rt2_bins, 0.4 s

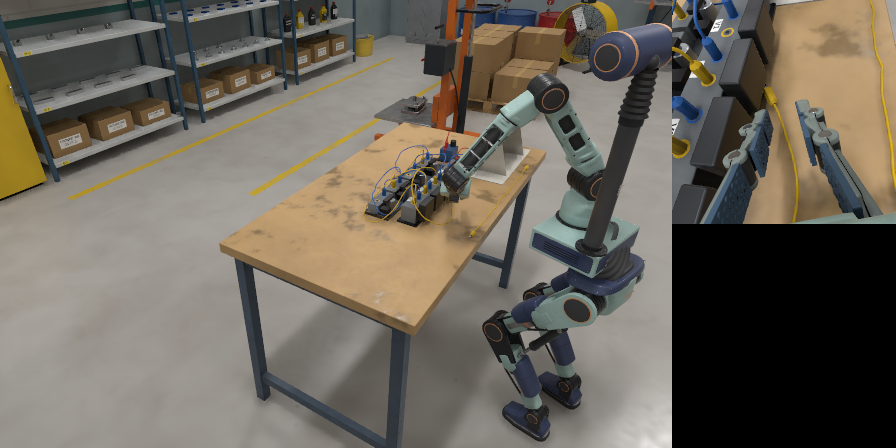R 409 172 82, 44 -65 -62, -82 -57 0, 29. Base. Camera -559 1472 944, 67 -51 -53, -62 -79 -2

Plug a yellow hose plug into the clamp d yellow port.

0 133 129 112 108 115 166 201 128 128 128
